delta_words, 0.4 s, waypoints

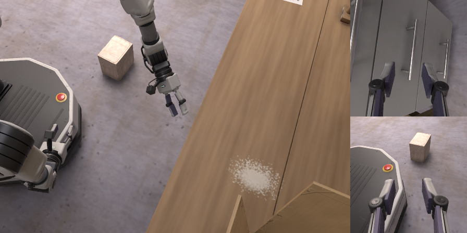R -319 993 402, 3 42 91, 100 5 -5, 40. L 86 980 483, 41 56 -72, -66 72 19, 40. Camera 1445, 7 90 42, 100 -7 0

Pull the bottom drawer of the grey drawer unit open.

R right 0 L right 16 up 6 near 28 tipaway 4 tipright 6
